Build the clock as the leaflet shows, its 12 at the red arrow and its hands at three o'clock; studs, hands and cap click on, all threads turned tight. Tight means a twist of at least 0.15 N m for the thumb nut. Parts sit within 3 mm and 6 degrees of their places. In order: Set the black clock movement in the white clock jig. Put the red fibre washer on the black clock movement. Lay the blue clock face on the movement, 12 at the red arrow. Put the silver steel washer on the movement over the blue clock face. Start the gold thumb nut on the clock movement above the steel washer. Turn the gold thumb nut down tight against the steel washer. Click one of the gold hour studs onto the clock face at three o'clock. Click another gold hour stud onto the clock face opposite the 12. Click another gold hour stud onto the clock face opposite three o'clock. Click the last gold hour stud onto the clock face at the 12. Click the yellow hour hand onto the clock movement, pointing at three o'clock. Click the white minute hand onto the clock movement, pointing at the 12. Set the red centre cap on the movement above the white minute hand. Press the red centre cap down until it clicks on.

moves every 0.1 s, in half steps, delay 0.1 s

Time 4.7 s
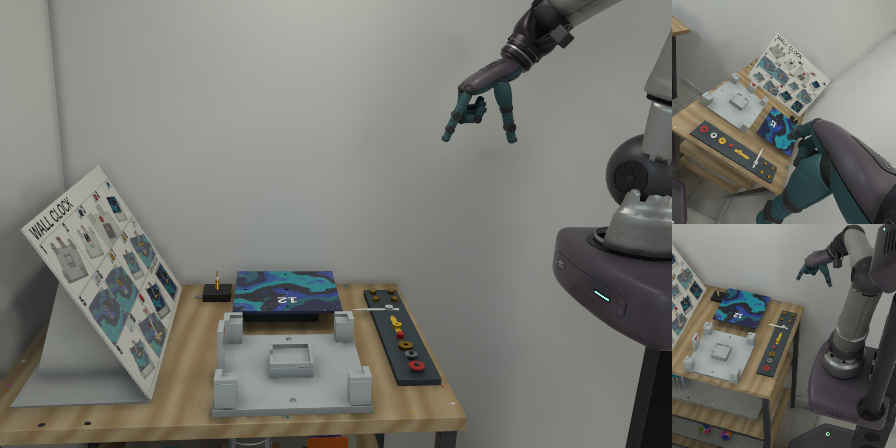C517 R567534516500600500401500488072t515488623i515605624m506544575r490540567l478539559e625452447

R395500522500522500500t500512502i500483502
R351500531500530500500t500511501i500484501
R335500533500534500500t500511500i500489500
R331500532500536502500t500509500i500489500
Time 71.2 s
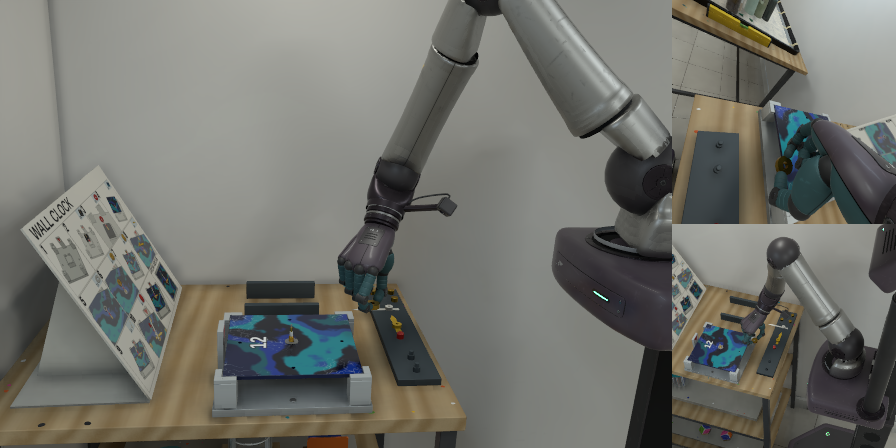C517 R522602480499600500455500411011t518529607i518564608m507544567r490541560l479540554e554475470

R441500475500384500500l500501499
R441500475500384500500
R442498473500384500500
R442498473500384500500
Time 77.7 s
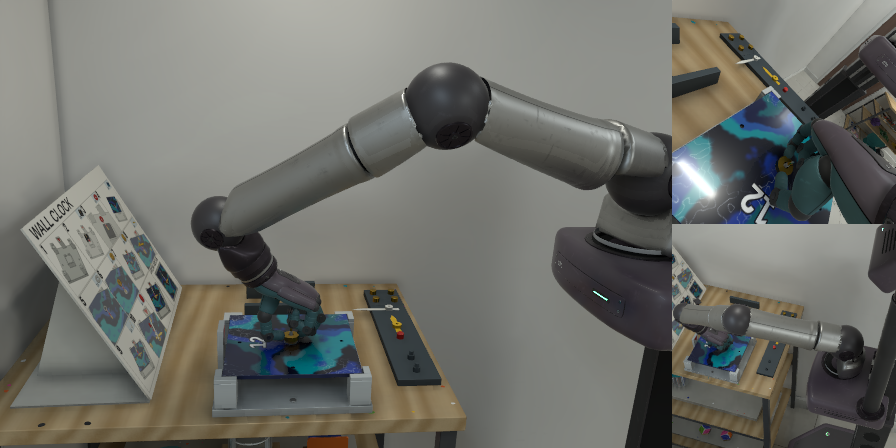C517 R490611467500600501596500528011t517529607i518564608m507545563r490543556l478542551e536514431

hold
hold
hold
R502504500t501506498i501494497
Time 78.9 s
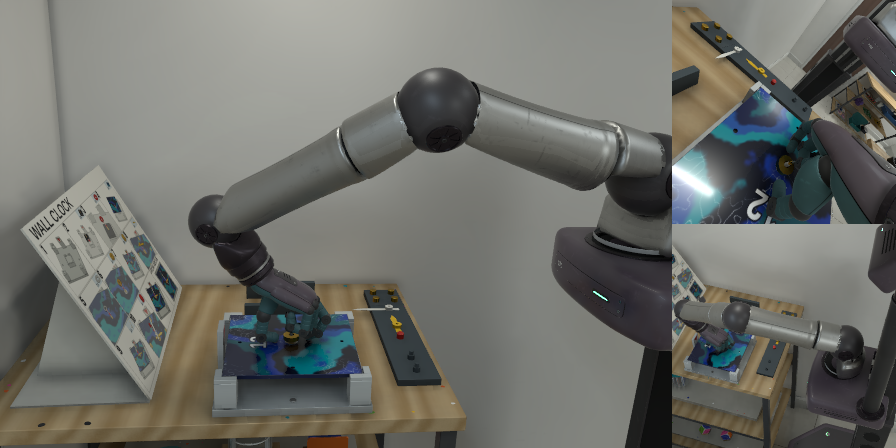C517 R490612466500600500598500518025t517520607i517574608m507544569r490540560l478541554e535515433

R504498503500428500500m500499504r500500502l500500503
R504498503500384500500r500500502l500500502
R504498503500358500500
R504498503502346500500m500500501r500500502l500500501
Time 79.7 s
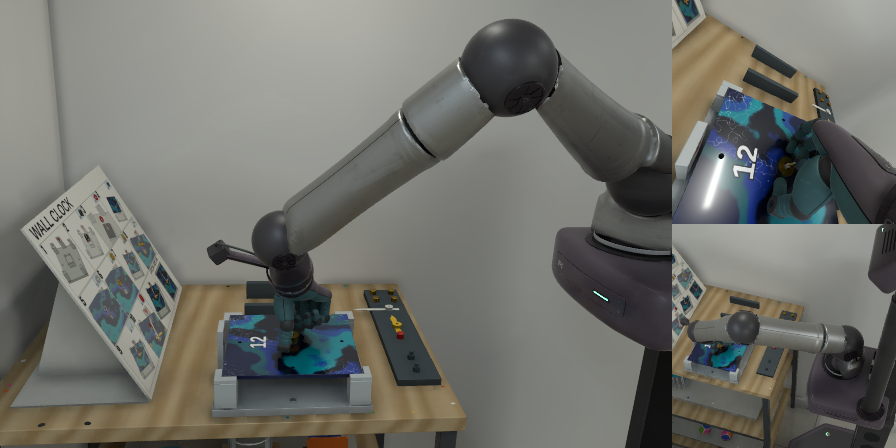C517 R490612468500600500512500599022t516521606i517573608m507543574r490541565l478540559e549502415

R502498500502342500500
R502500498500342500500
R500498498500342500500e487456571
R500498498500342500500
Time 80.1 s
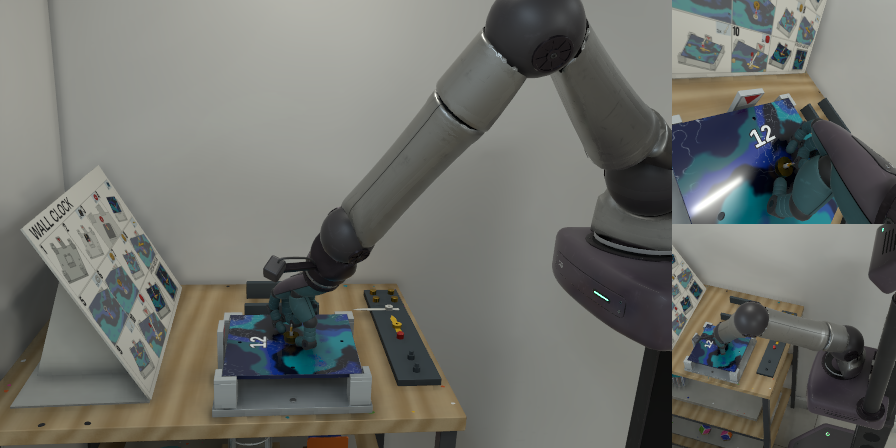C517 R490612468501600501431500572022t516521606i517573608m507543574r490541566l479539560e555492416

R503498496498342500500
R505500497498344500500e449492620
R504498499496344501500
R504500499496344501500e446532597
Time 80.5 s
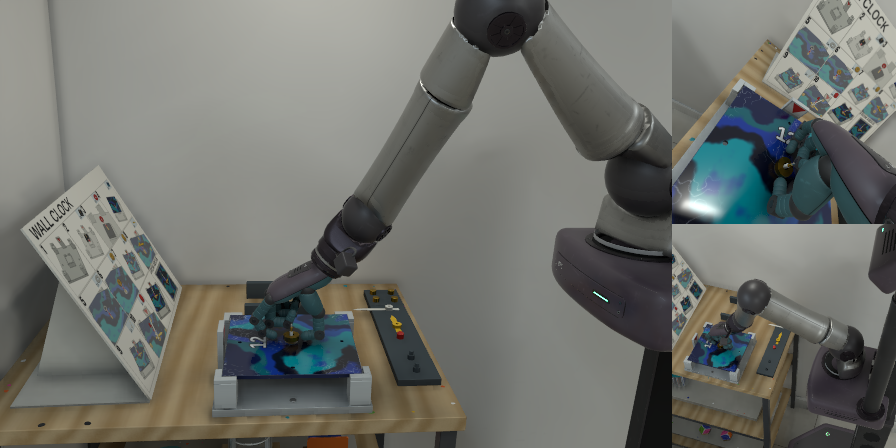C517 R489611468500600502400500493022t516521606i517573608m507543574r490541566l479539560e550487432

R506500499496344499500
R506500501498344498500
R508498503498342498500
R508500503498342498500
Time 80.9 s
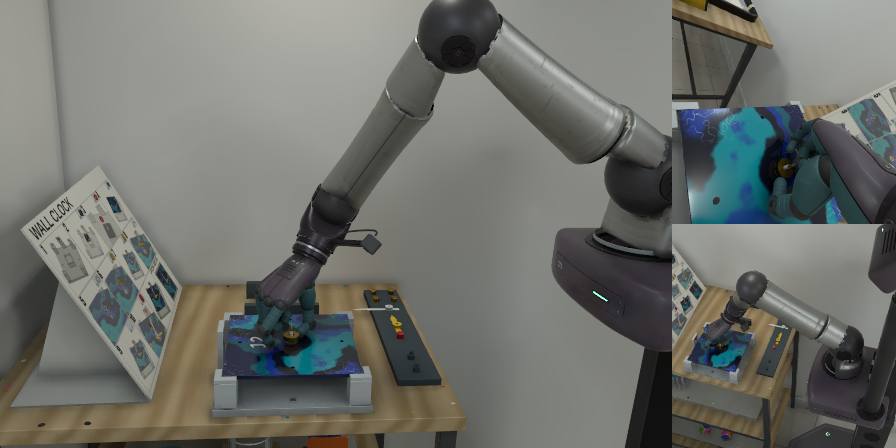C517 R489612466499600501442500419022t516521606i517573608m507543574r490541566l479539560e542493446

R508500503498344498500
R508500503500344498500
R506498503500344498500
R506498503500344498500
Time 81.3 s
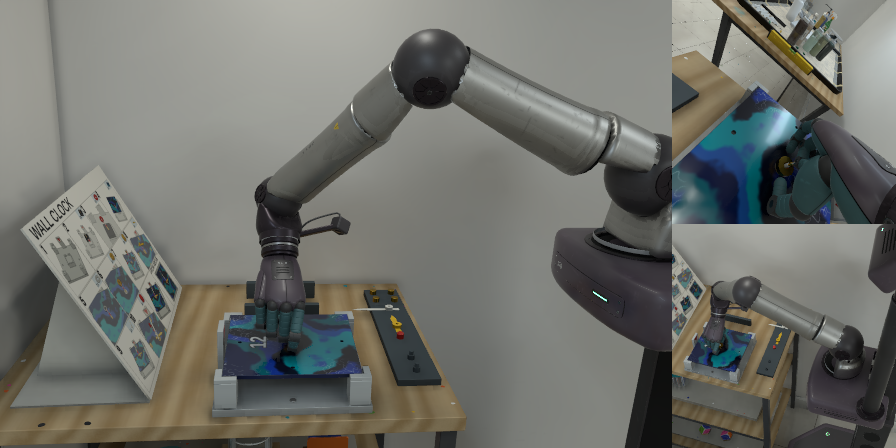C517 R490612466499600500526500403022t516521606i517573608m507543574r490541566l479539560e535504451

R504498501500346498500
R504500501500346498500
R504500501500346498500
R502498500500370498500e512524423
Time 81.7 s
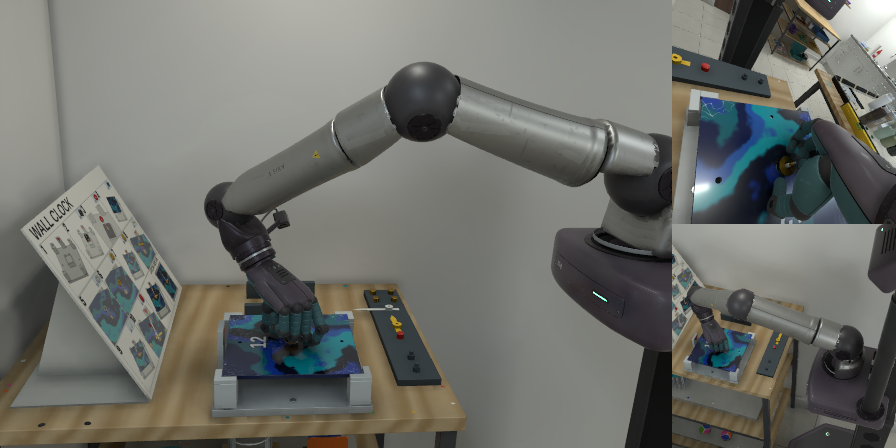C517 R490612467499600500591500458022t516521606i517573608m507543574r490541566l479539560e532514445

R502498500500418498500
hold
R502498502500488500500
hold
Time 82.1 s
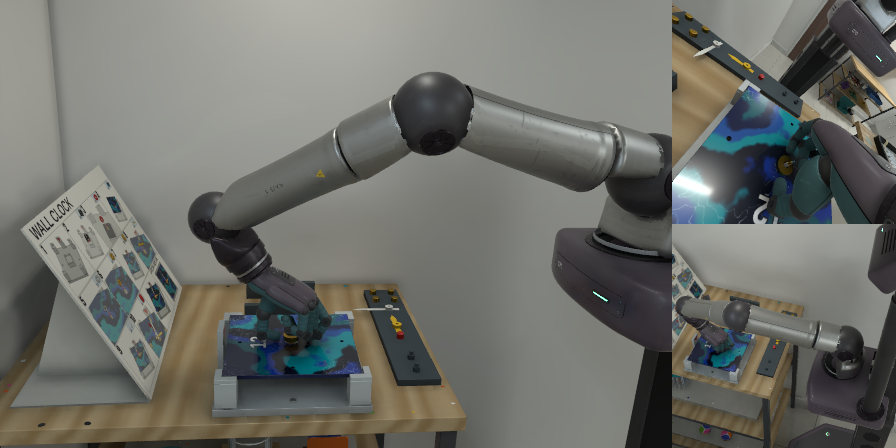C517 R490612466501600500600499503022t516521606i517573608m507543574r490541566l479539560e534517436

hold
hold
Rt501505500i501495500
hold
Ri500495500
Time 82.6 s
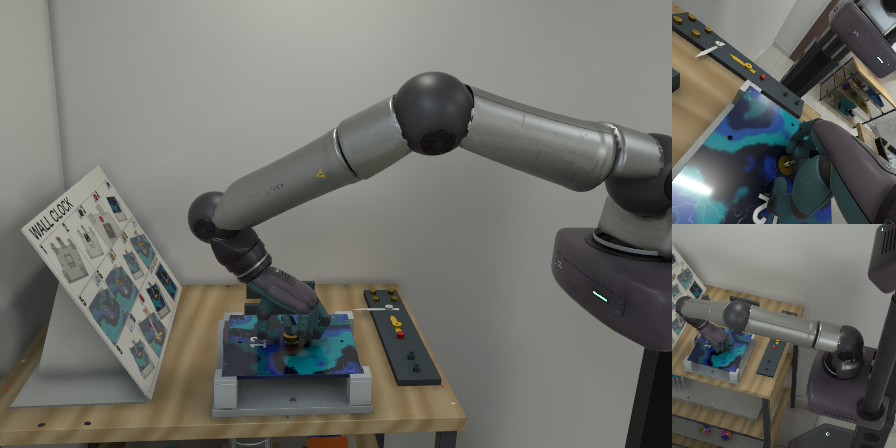C517 R490611466500600500600500504019t517523606i517571608m507543574r490541566l479539560e534517435

Ri500495500
Rt500501500i500495500
Rt500501500i501495500
Rt500503500i501495500
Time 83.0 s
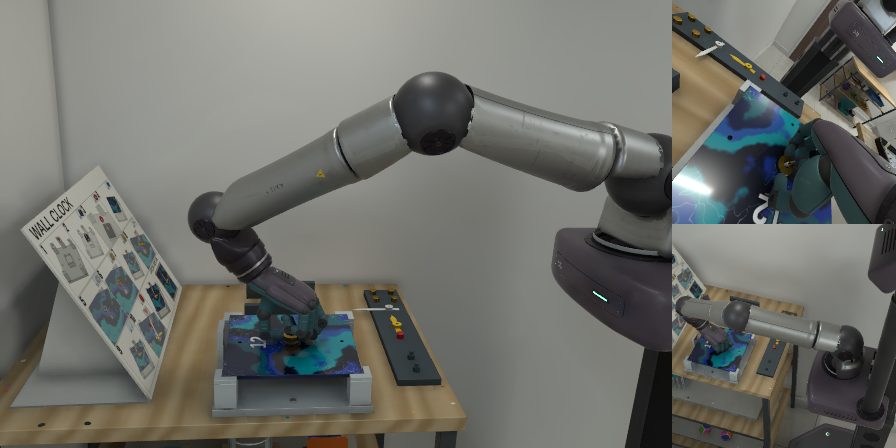C517 R490611466500600500600500504013t517526606i517565608m507543574r490541566l479539560e534517435

Rt500499500i500499500
Rt500504499i500496498m500500499r500500499l500500499
Rt500508496i501492495m500500497r500500497l500500497
R502500502500508500500t501512495i502489494l501500497
R502500502502548500500t501510496m500500497r500500497
R500500502502594500500t501511496i502488495m500500497r500500497l501501497
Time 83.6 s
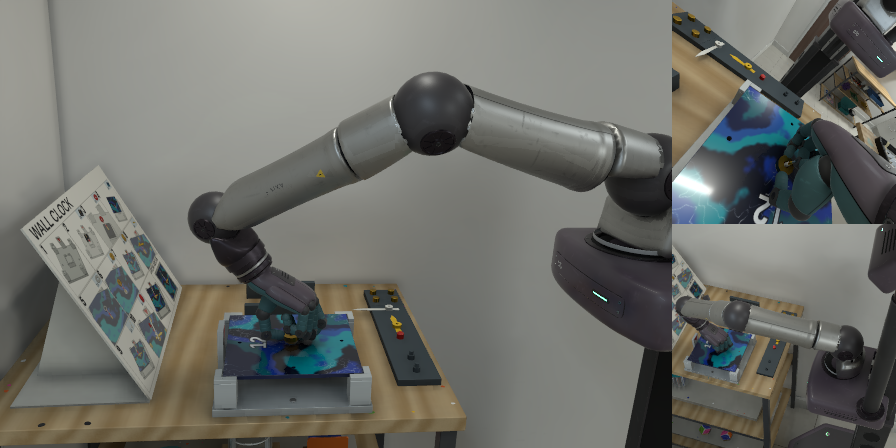C517 R490612466500600500600500503009t517529605i518563607m507543572r490540563l479539557e534517436

R500500502500632500500m500500497
R500500502498648500500m500500497r500500497
R500498502498654502500m500500497r500500497l500500498
R500498502498656500500
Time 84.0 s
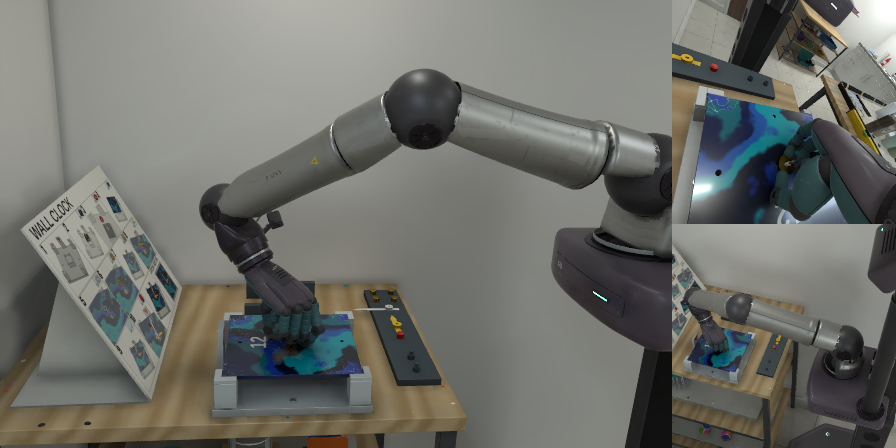C517 R490612466500600501584500446008t517530606i518562607m507543568r491540560l479540555e532516444

R500500502498658500500i502489495m500500497r499501497l500500498
R499500504498658500500
R499500504500658502500
R501498504500656502500m500501498r500501499l500501499
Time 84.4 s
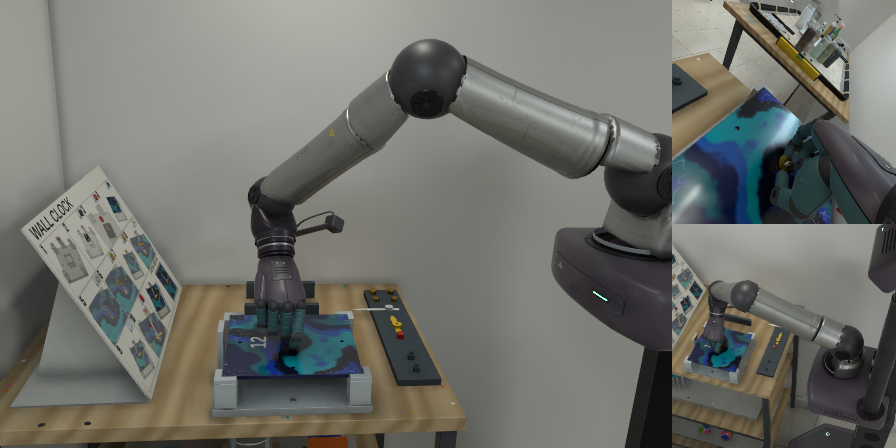C517 R490612467500600500523500403008t517530606i518563607m507543565r490541557l479540552e534506449

R503498505500656500500
R503498505500656500500
R504500503500656500500m500501499r500502499l500501499
R506500503500656500500e553454421
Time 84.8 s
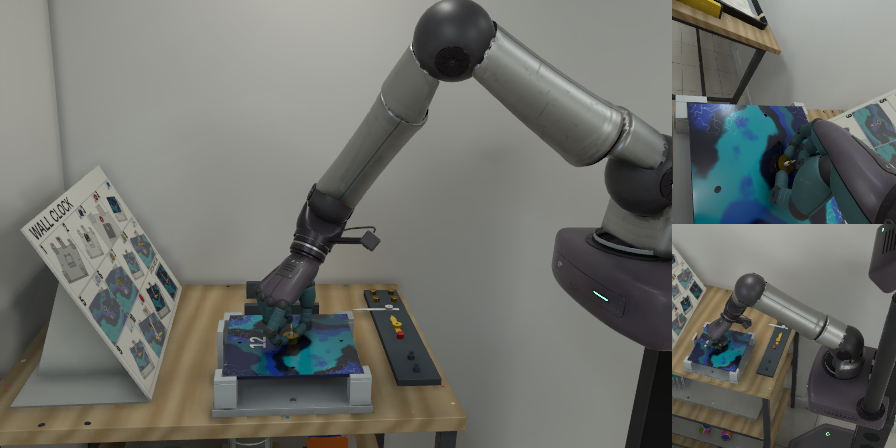C517 R489612467500600500439500421008t517530606i518562607m507544563r490542556l478541551e541494445

R506500503502656500500
R506500503502654500500
R506500501502654498500
R506500501500656500500
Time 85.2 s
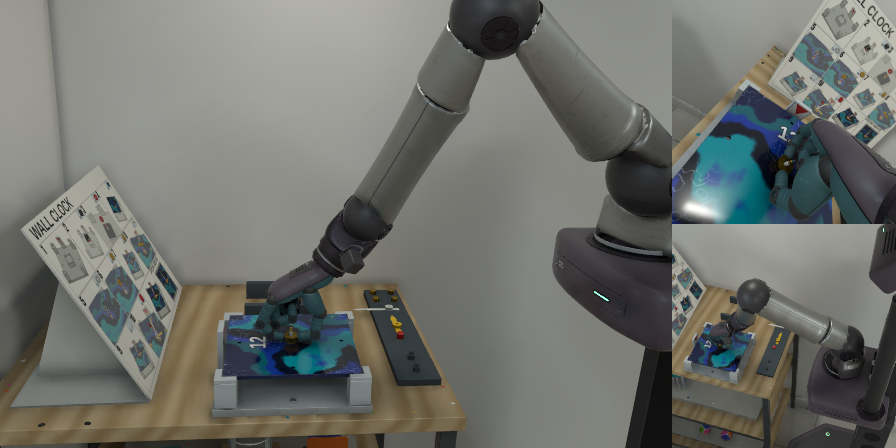C517 R490612468500600500400500507009t518530606i518562607m507545562r490543556l478542551e549488431

R504500499500656500500e533534406
R504500499500656500500
R502500498502656500500
R502500498502656498500
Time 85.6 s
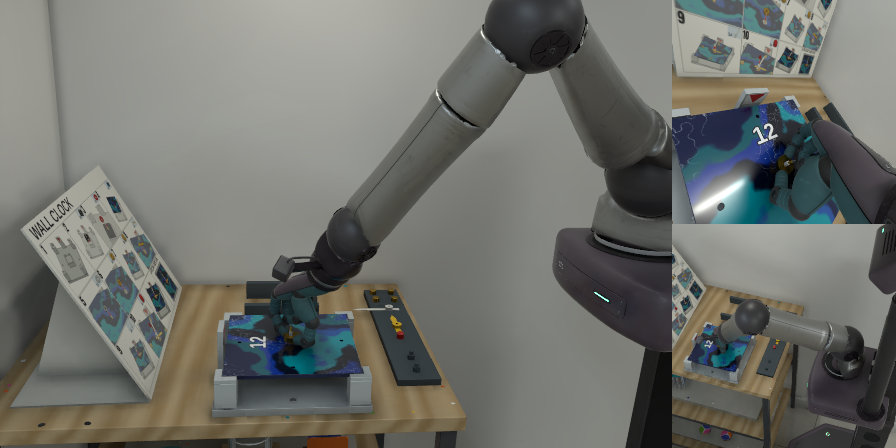C517 R490612468500600499442500581009t518530606i518562607m507545562r490543556l478542551e555492416

R503500496500656498500
R503500496498654498500e434574536
R500500498498654498500
R500500498498654498500
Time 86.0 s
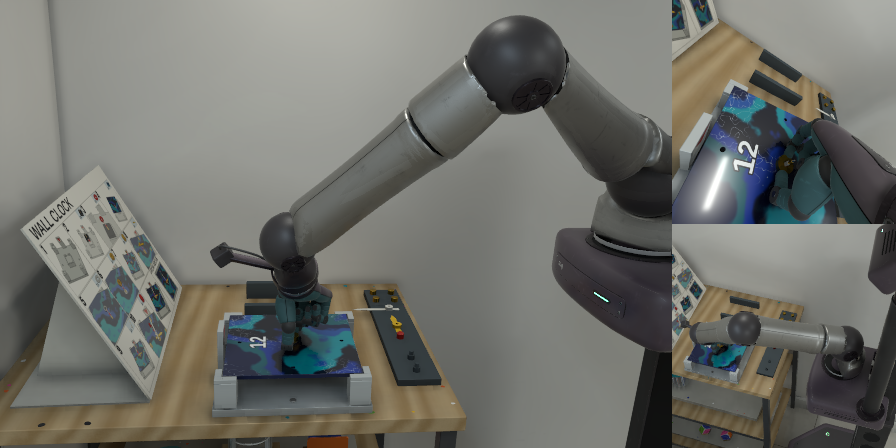C517 R491612467499600500515500599009t518530606i518562607m507545562r490543556l478542551e549503415

R498500500500654498500
R498500500498646498500
R498498502498606498500
R500498502
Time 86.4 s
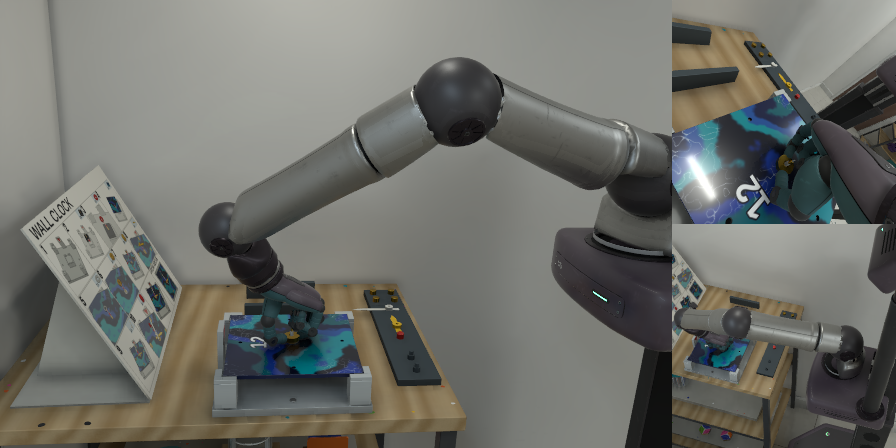C517 R491612466499600501590500543009t517530606i518562607m507545562r490543556l478542551e538513428

hold
R502500502500506500500
hold
hold
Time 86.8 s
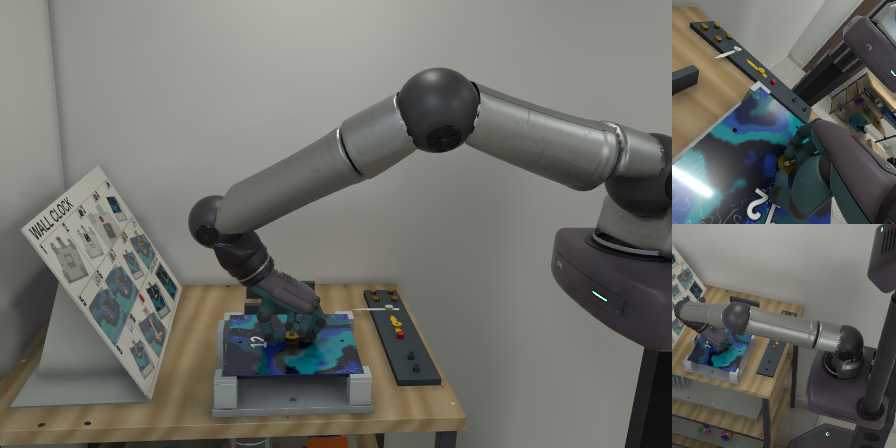C517 R491612466500600500598500518009t517530606i518562607m507545562r490543556l478542551e535515433

hold
Rt501505498i501494498
Rt500501500i500499500
Rt500498500i500502500
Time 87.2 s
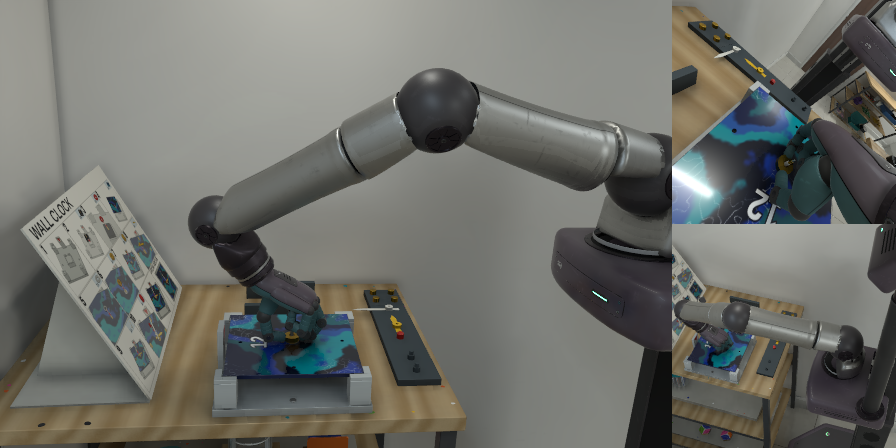C517 R491612466501600500598499517009t518530607i518562608m507545562r490543556l478542551e535516433

Rt499495501i499504500
Rt499491499i499509499m500499503r500499502l500499501
R499500504t499490500i499509500m500499506r500496504l501498505
Rt499495499i499506500r500499505l500499504
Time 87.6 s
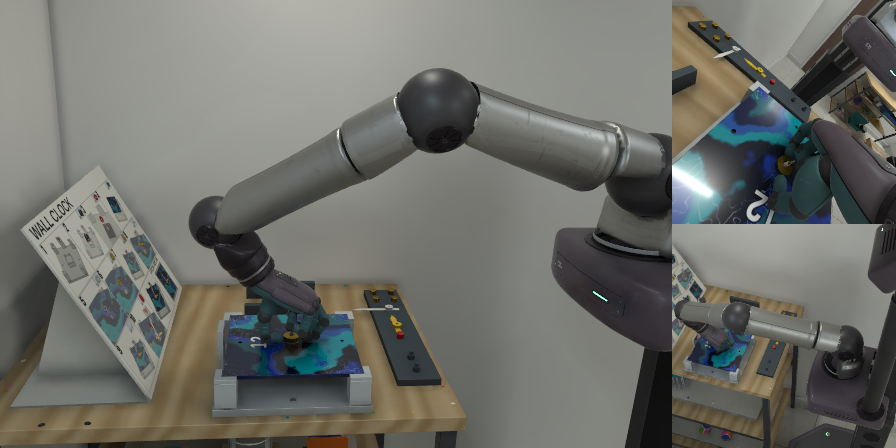C517 R491612466501600500598499518019t517523607i517569607m507545564r490543556l478541551e535516433

Rt499500500m500500506r500499503l501498504
R502498502500474502500t500502500m500500506r500501505l500499504
R503498505500428502500l501499504
R506496503500384502500
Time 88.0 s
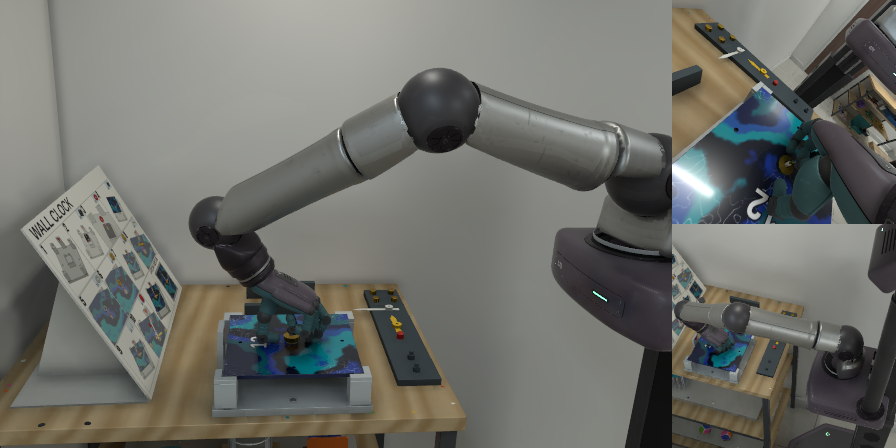C517 R491612467500600500597500524023t516521607i517573608m507544572r490541562l478539557e535516433

R506498503500356500500m500500501r500500502
R504496503502346498500l500500501
R501498504502342498500
R501498504502342500500r500499501
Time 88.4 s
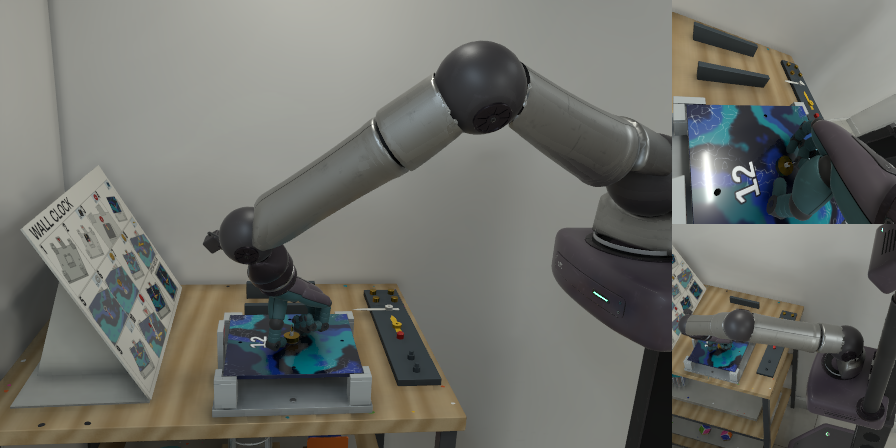C517 R491612467500600500553501585023t517521607i517573608m507544574r490541565l479539559e544508420

R501498504502342500500
R502498502502342500500
R500498500502342500500
R500498500500342500500
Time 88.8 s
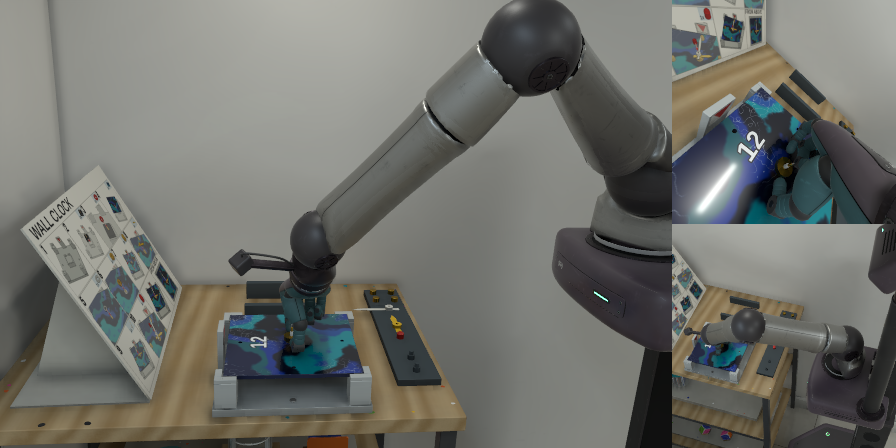C517 R491612468500600500468500595023t517521607i516573608m507544574r490540566l479539559e554496413

R500498500500344500500e485454572
R500498498498344502500e467464596
R501498496498342502500
R503498496498342502500e451494620
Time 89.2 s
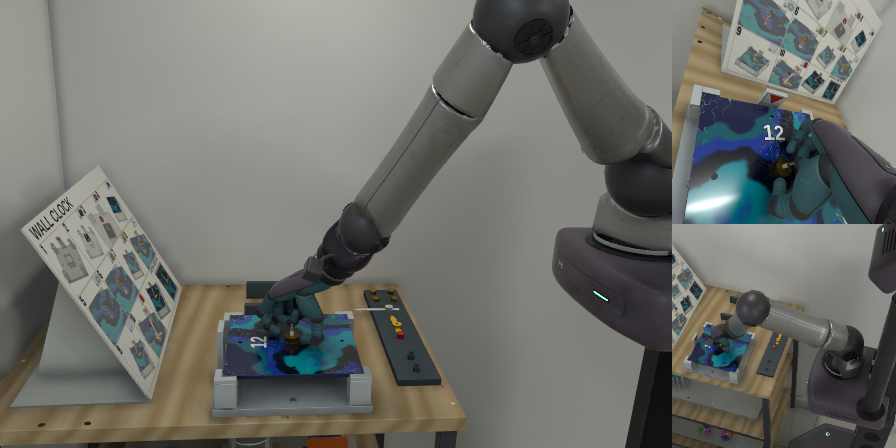C517 R490612468501600501407500536023t517521607i516573608m507544574r490540566l479539559e553489423

R503498496498342502500
R504500499496344499500e448530599
R506500501498344498500
R508500503498344498500
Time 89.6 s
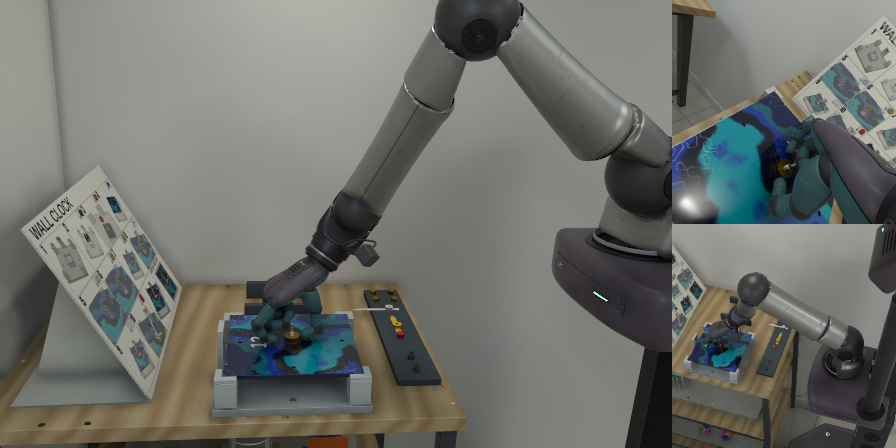C517 R489612467499600501413500451023t517521607i516573608m507544574r490540566l479539559e545489440

R508500503498344498500
R508500503498344498500
R506498503498344498500
R506498503500342498500
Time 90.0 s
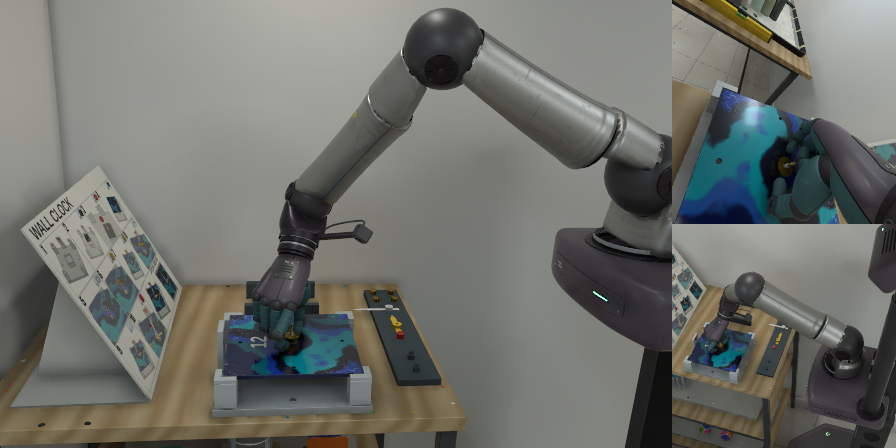C517 R489612466499600500482500402023t517521607i516573608m507544574r490540566l479539559e538498450

R506498503500344498500
R506500503500344498500
R504500501500346498500
R504500501500346498500
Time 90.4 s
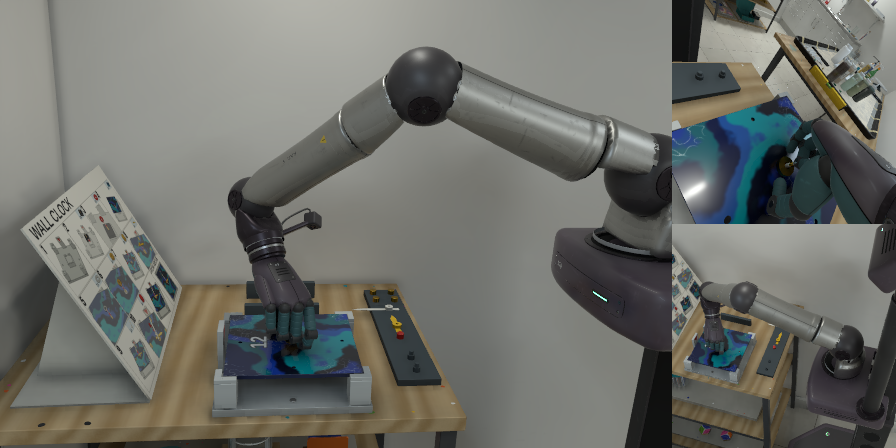C517 R490612467499600500565501424023t517521607i516573608m507544574r490540566l479539559e533510449

R504498501500344498500
R502496500500370498500e512524421
R502498500500416498500
hold
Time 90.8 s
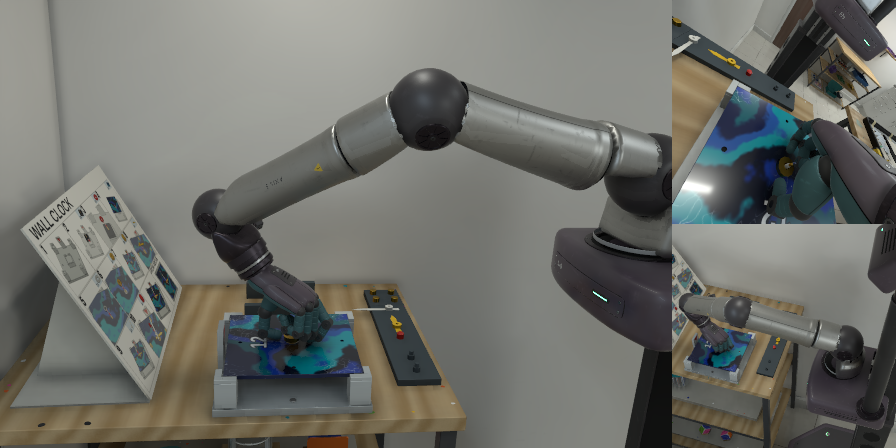C517 R491612467500600499600500494023t517521607i516573608m507544574r490540566l479539559e533516439

R502500502
hold
hold
Rt501505500i501495500
hold
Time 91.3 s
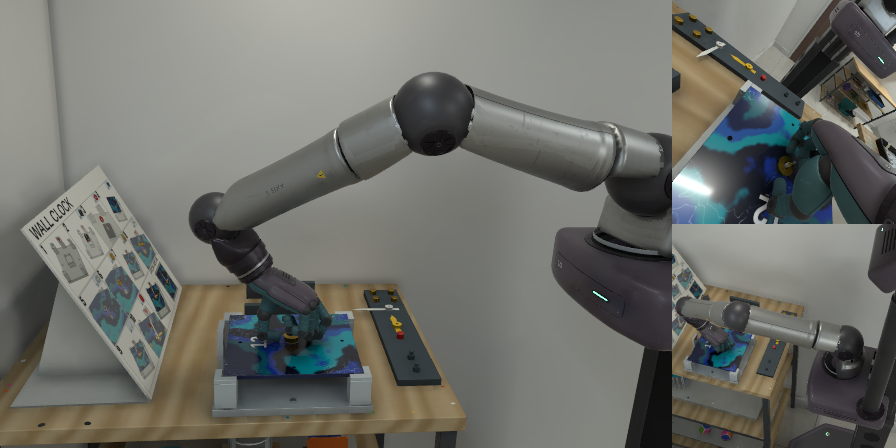C517 R491612467500600500600500505023t517521607i516573608m507544574r490540566l479539559e534517435

Ri501495500
Rt500502500i500495500
Ri500495500
Rt500502500i500495500
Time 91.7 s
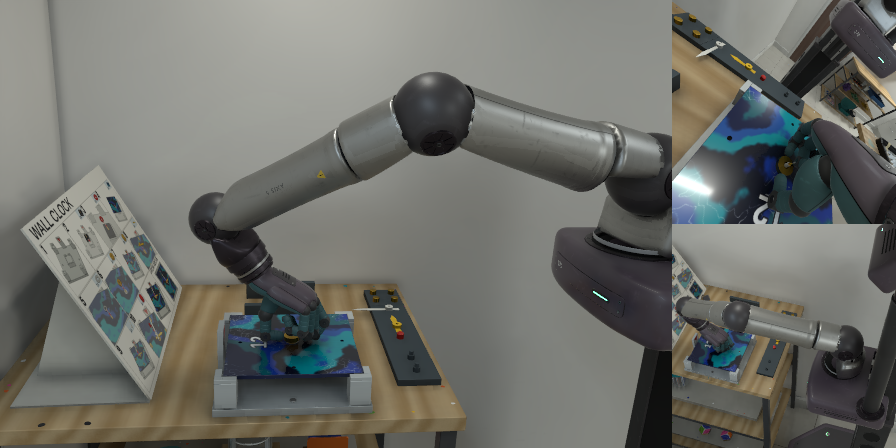C517 R491612467500600500600500504015t517526607i517567608m507544574r490540566l479539559e534517435

Rt500503500i500495500
Rt500504500i500495500
Rt500501499i500498499
Rt500506497i501494496m500500498r500500498l500500498
Rt501510495i502490494m500500497r500500497l501500497
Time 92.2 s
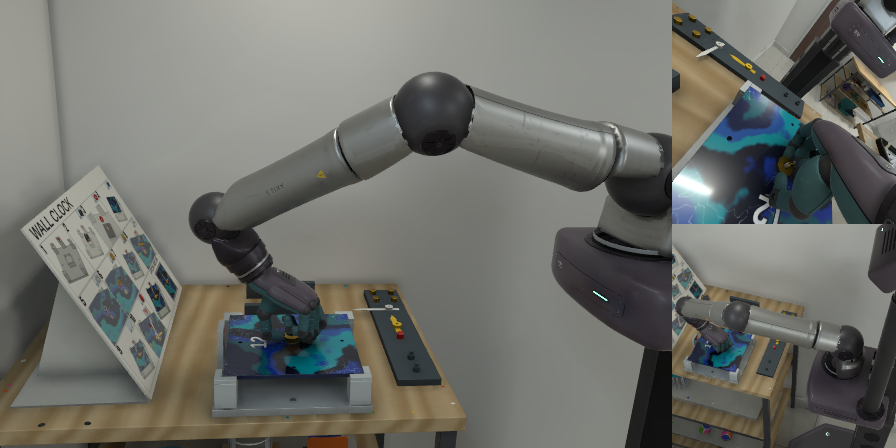C517 R491612467500600500600500504011t517527607i518562608m507544574r490540566l479539559e534517435

Rt501511495m500500497
R502498502500508500500t501512495i502488495m500500497r500500497l501501497
R502498502500548500500m500500497r500500497
R500498502500596502500m500500497l500500498
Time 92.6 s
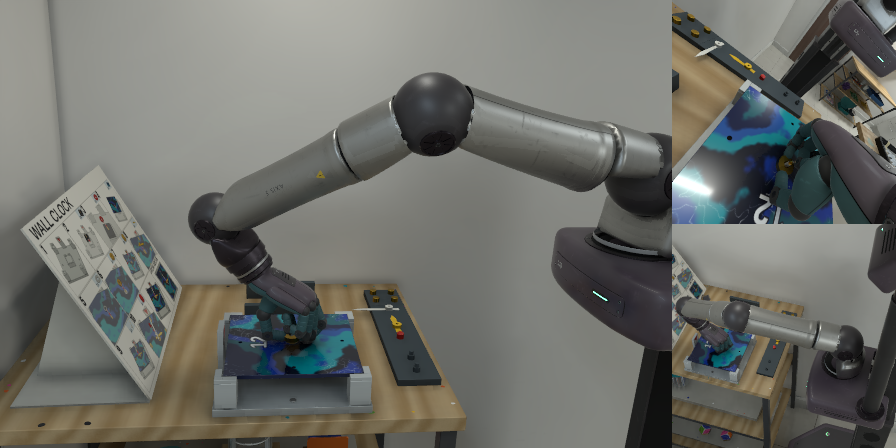C517 R490612467500600500600500502008t517530606i518562608m507544570r491540562l479540556e534517435

R499500504500632502500t501511495m500500497r500500497l500500498
R499498504500650500500
R499498504500656500500m500500497r499501497l500501498
R499498504498658500500
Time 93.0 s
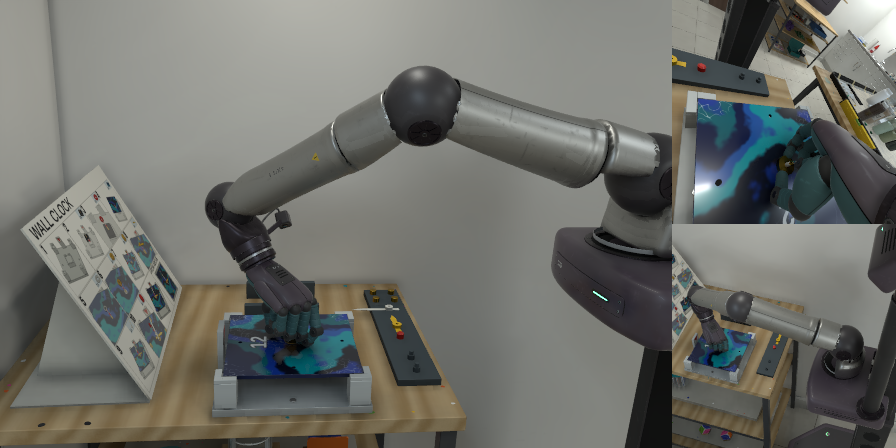C517 R490612467500600501578501437008t517530607i518562608m507544566r491540559l479540553e532515444

R499500504498658500500m500500497l500501498
R499500504498658502500
R499498504500658502500m500501498r500501499l500501499
R501498504500656502500
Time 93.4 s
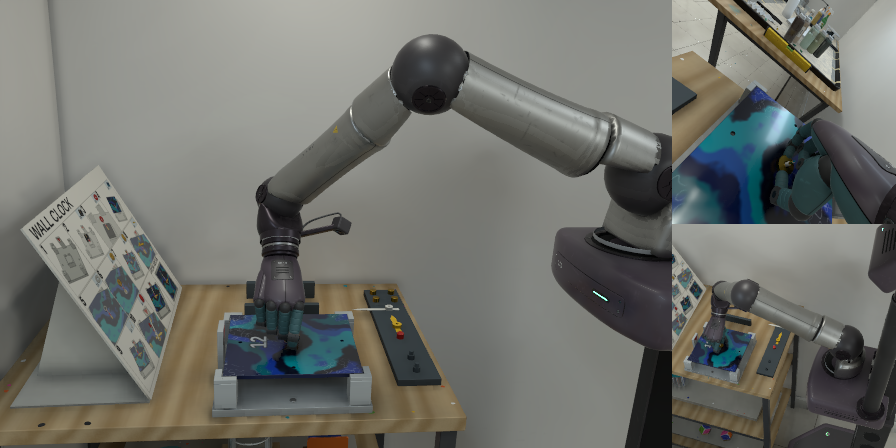C517 R490612467500600500501500400008t517530607i518562608m507544563r490541557l478541552e534506449

R501498504500656500500
R503498505500656500500r500501499
R505498505500656500500
R505500505500656500500
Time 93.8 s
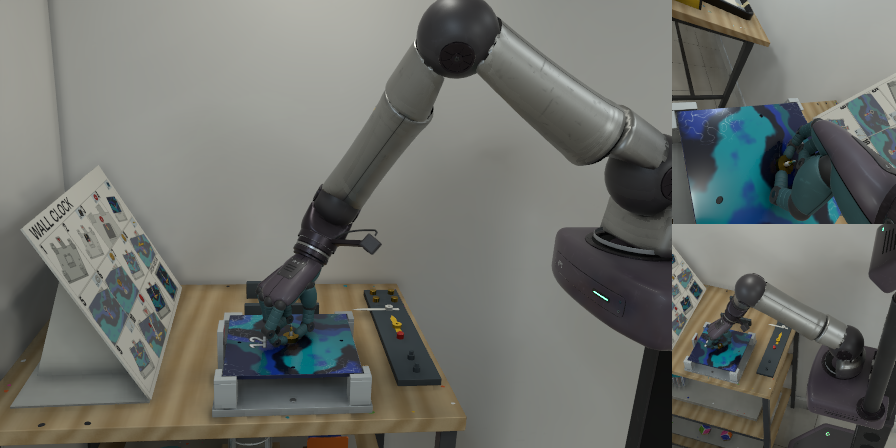C517 R489612467500600500423500436009t518530607i518562608m507545562r490542556l478542551e541494444

R507500505500656500500e553470409
R508500503500656500500e554490391
R508500503502656500500e553508383
R506498501502656500500e545522392
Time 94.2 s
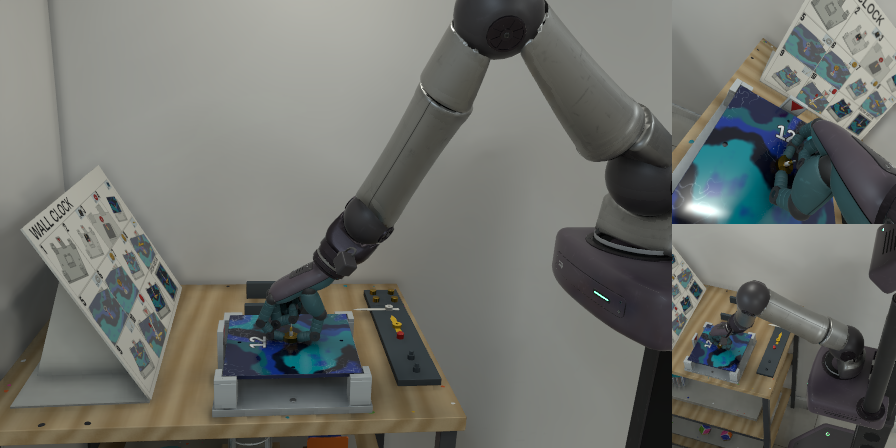C517 R490612468500600499402500518009t518530607i518562608m507545562r490542556l478542551e549488431

R506498501500656500500e532534410
R506498501502656500500
R506500499500656500500
R504502499500654498500e468564483
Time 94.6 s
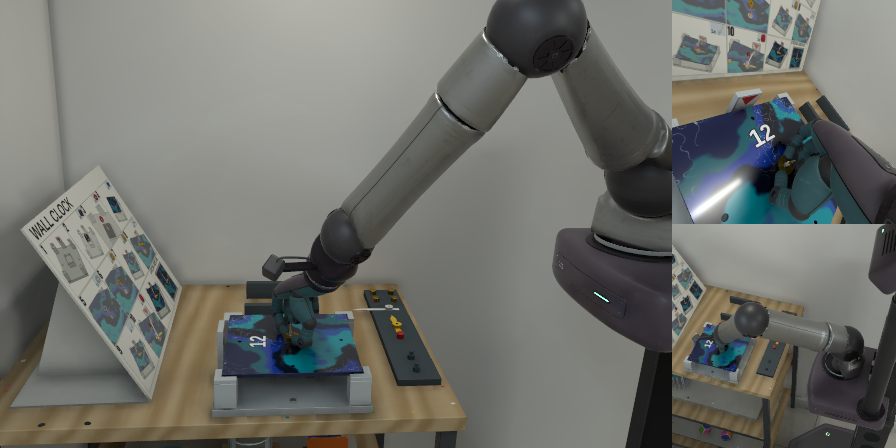C517 R490612468499600500451500587009t518530607i518562608m507545562r490542556l478542551e555492416

R505502497498654498500
R504500499498656498500
R502500498498656498500
R502500500498656498500
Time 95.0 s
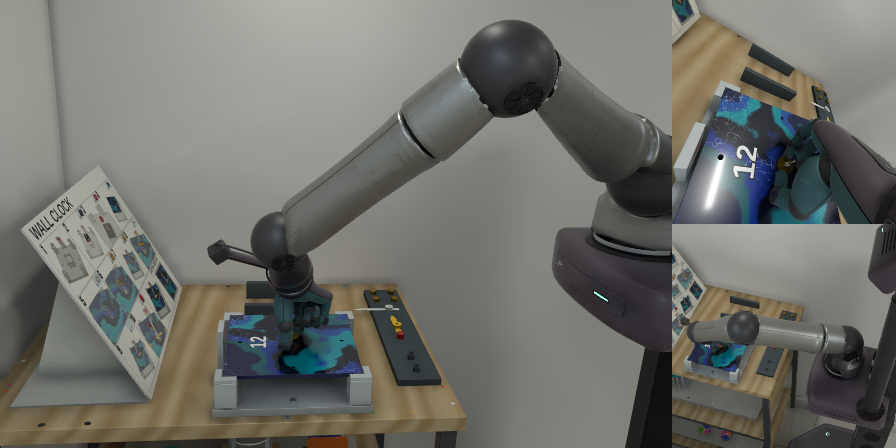C517 R491612467499600500536500593009t518530607i518562608m507545562r490542556l478542551e549502415

R500500500498654498500
R500500500498646498500
R500500502498606498500
hold
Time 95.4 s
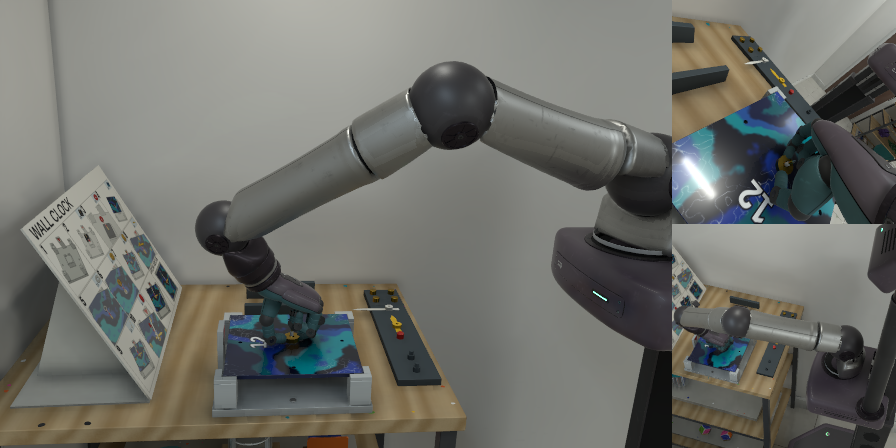C517 R491612467499600501590500543009t518530607i518562608m507545562r490542556l478542551e538513427

hold
hold
hold
hold
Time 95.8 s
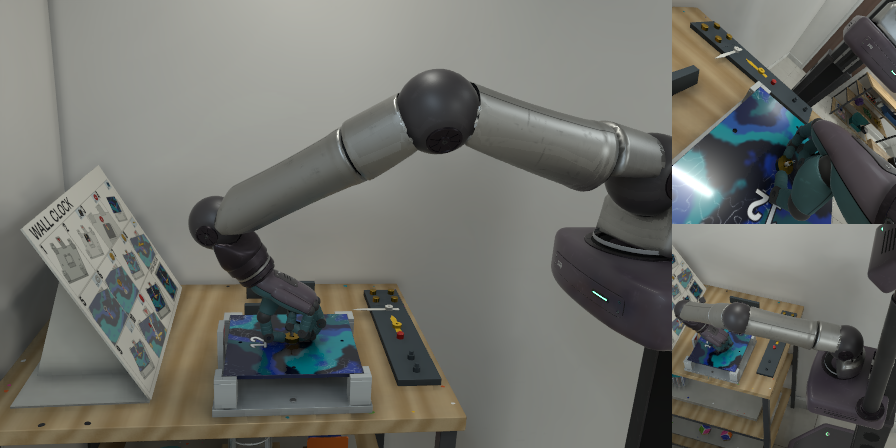C517 R491612466500600500598499518009t518530607i518562608m507545562r490542556l478542551e535516433

R501500504500500500500t500506497i501494497
Rt501500500i500499500
Rt500498500i500502500
Rt500496500i500504500
R501500504t498490499i499511499m500499503r500499502l500499501
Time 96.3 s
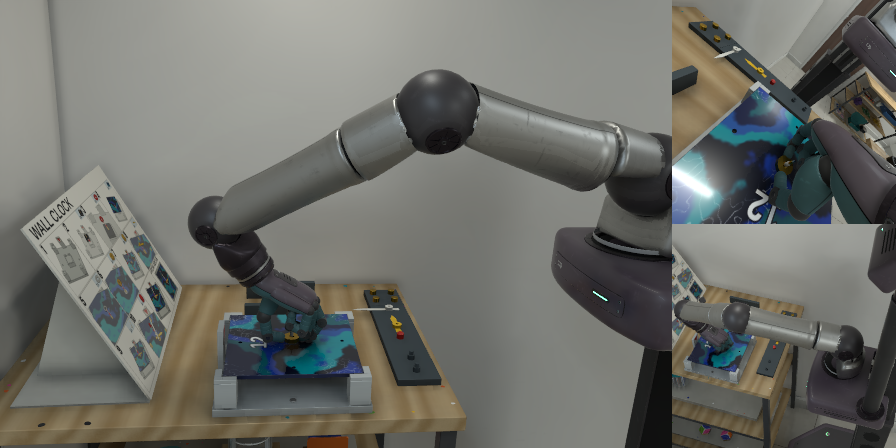C517 R491612466501600500598499518011t518528607i518563608m507545562r490542556l478542551e535516433

Rt498490499i498511499m500499506r500497503l500499504
Rt498491499i498510499m500500507r500498506l500499503
Rt500499500i500502500m500500506r500499504l501499505
R502498502500474502500t500502500i500499500m499500506r500500503l500500503
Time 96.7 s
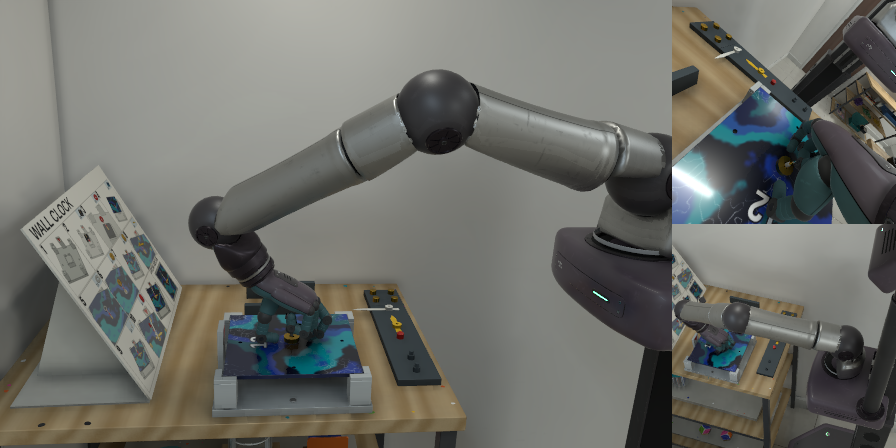C517 R491612467501600500598499518027t516518606i516575607m507544569r490540561l478540554e535516433

R504498503500428502500i500497500r500500502l500500503
R504496501500384502500t500502500r500500502l500500502
R504496501500356500500r500500502
R502496502500346500500i500499501r500500502
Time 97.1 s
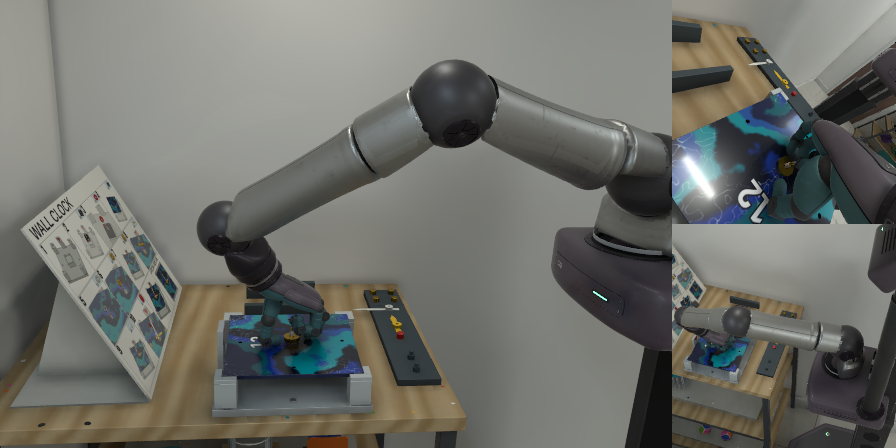C517 R491612467499600500583501555023t516520606i517573607m506544574r490540563l478540558e538513427

R501496504502342498500r500500502l501500501
R501496504502342500500
R501498504502342500500l501499501
R502498502502342500500i500501500
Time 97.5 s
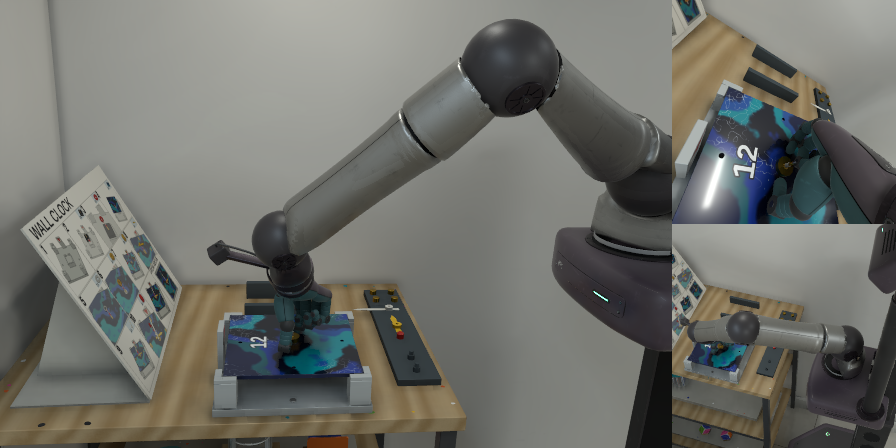C517 R491612467500600499511501599022t516521606i517572608m506544574r490540566l479540559e550502415

R502498502502342500500
R500498500500342500500
R500498500500344502500e484454574
R500498498498344502500e466466598
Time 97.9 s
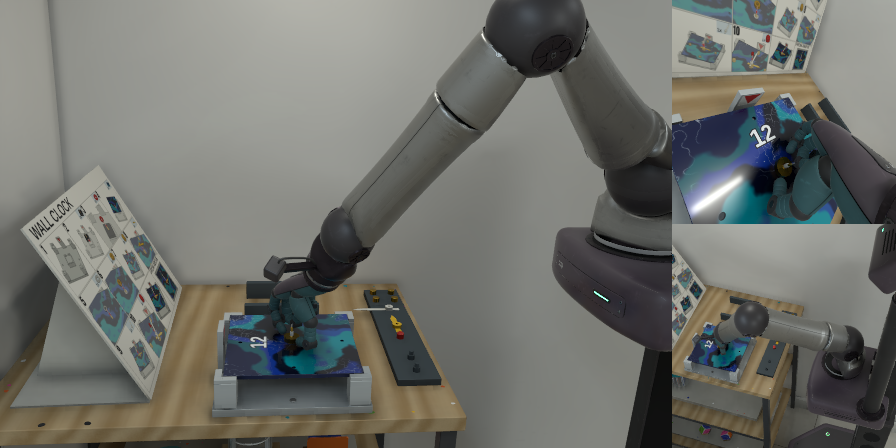C517 R490612468501600500431500572023t516521606i517573608m506544574r490540566l479539560e555492416

R503500496498344502500
R503500496498342500500
R505500497498342500500e449510616
R504498499496342499500
